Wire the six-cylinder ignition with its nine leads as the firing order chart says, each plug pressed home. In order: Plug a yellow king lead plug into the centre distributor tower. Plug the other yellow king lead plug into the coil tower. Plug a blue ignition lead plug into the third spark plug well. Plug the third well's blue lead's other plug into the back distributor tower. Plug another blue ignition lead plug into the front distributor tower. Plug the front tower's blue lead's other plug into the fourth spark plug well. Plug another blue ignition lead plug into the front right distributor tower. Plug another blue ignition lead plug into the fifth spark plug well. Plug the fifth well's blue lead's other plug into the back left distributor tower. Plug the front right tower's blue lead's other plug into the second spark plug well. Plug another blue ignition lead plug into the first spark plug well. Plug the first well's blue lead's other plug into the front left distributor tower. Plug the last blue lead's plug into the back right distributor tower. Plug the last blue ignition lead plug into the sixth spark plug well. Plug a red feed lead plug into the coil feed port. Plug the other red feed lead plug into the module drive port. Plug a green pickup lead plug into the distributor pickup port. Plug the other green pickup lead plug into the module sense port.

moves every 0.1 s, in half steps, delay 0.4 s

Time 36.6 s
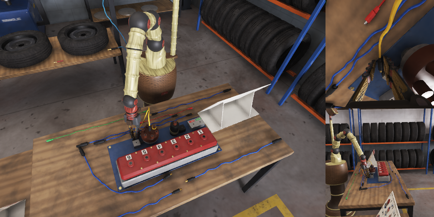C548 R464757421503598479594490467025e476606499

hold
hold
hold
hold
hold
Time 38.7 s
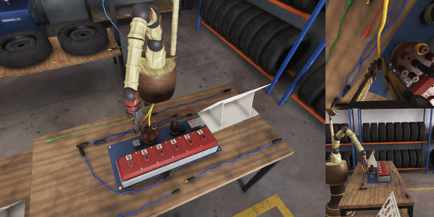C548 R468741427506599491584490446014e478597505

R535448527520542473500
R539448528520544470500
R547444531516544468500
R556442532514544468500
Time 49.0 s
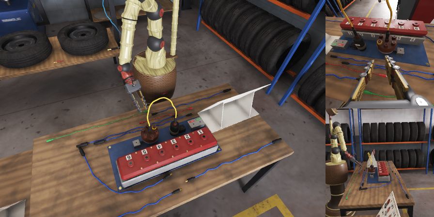C548 R476723453542570442419500442035e471582536

B498456500
B498462500
B498474500
hold
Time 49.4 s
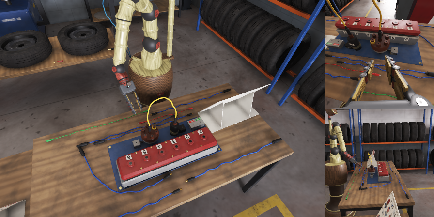C548 R465723448541570442419500442035e462582532

hold
hold
hold
hold
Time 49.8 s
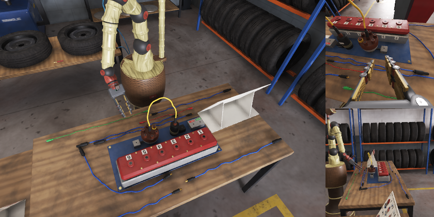C548 R452723442542570442419500442035e448582526

hold
hold
hold
hold
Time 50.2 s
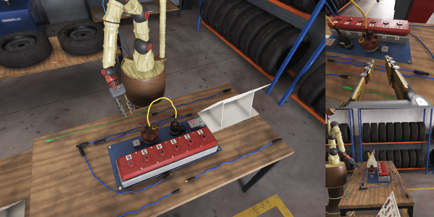C548 R453723443541570442419500442035e447582526

hold
R497498501
R481498485
R460498469502500501500
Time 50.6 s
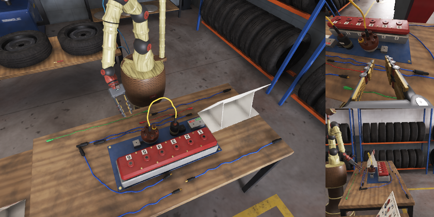C548 R452723443541570442419500442035e447582526

R437502450507500504500
R423504438512500510500
R427502440521498516500
R438500448527498520500
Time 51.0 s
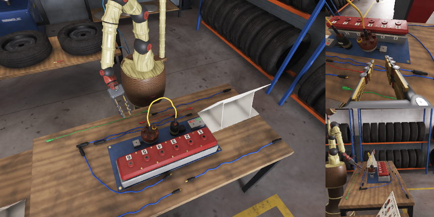C548 R450723440541570442419500442035e446582525

R446498455531500525500
R446498455531500525500
R438500448531498525500
R430504443531498525500
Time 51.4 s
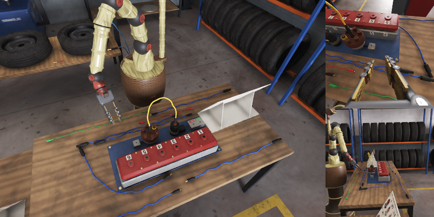C548 R435725428537579451419501441035e441585516

R426506438531500525500
R423508435530500527500
R424510437530498527500
R428514439530498527500
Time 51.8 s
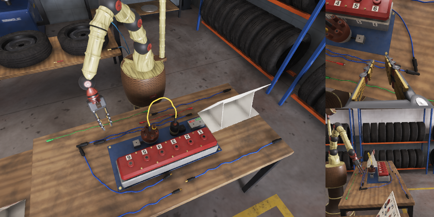C548 R423726418523593472420501440035e440586506

R434518443530498527500
R441522447530498527500
R445530452530498527500
R449538457530498527500
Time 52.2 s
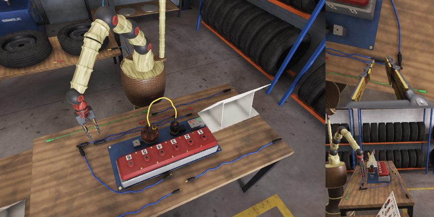C548 R406728404506600493421501439035e437597491

R460552467526498522500
R470562476518500516500
R485558490510500511500
R496542499
